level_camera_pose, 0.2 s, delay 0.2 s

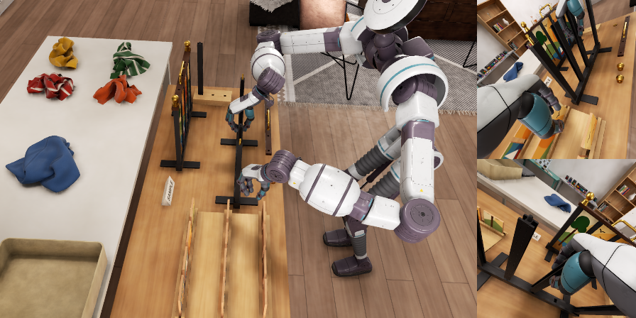R 58 1202 1512, 3 100 1, -100 3 6, 12, tips 22 43 152, 30 75 153, 5 76 153. L 109 1239 1174, 0 100 -1, 74 -1 -67, 23, tips 21 -36 153, 30 -80 155, 6 -80 154. Base. Camera 1453, 3 67 74, 100 -4 0
R514801628503600501400503506012t500500500i500500500m500500500 L527810544500600499574499433023t500500500i500500500m500500500 B500500500

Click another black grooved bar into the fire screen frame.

R515799628503600501400503506014i500501500m500501500 L527810544500600499574499433024
